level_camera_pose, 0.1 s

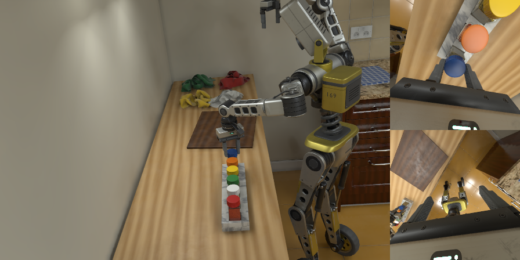R 344 456 2044, 0 100 0, 73 0 69, 110. L 53 855 1445, 0 100 0, -97 0 -25, 45. Base. Camera 974, -6 45 89, 99 13 0
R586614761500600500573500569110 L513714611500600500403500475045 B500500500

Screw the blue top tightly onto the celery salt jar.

L513714611500600500403500523035
